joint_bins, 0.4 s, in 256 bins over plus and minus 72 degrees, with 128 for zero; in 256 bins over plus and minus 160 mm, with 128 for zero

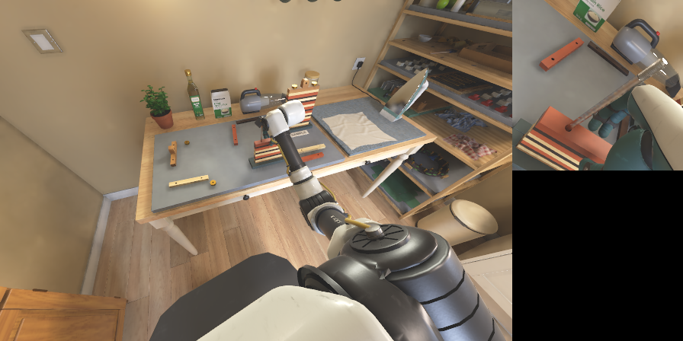R joints 30 24 97 18 -86 11, 563 -380 164, 2 1 -100, 99 -16 2, 32, tips 15 23 124, 23 70 125, 6 71 125, -10 41 62, -21 40 57. Torso joints 340. Base. Head -29 49. Camera 80 -42 666, 55 -31 -78, -48 -88 2

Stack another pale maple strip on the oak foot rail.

129 128 129 128 126 128 93 128 127 128 129 129 128 128 128 128 128 128 129 128 128 129 128 128 128 128 128 128
